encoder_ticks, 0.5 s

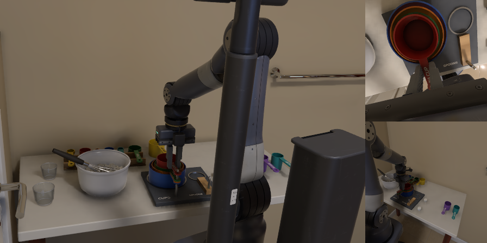R joints -1 10 110 0 60 15, 366 9 942, -2 0 -100, -23 -97 0, 15. Torso joints 445. Base. Camera -577 593 1491, 79 -51 -35, -52 -85 7
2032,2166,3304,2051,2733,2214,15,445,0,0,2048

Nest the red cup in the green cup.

2032,2182,3317,2050,2703,2214,8,445,0,0,2048
